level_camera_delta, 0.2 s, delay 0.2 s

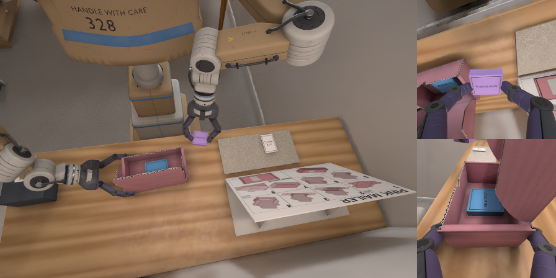R -216 713 158, 84 53 13, 16 -1 -99, 110, tips 0 -64 147, 0 63 148. L 19 637 268, -3 91 -41, 100 0 -8, 42, tips 0 30 146, 0 -29 146. Base. Camera 754, 7 92 38, 100 -7 0

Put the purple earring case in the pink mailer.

R498502501501500500485t500520503i500465503 L385503463500467500485t500488497i500517496 B500500500
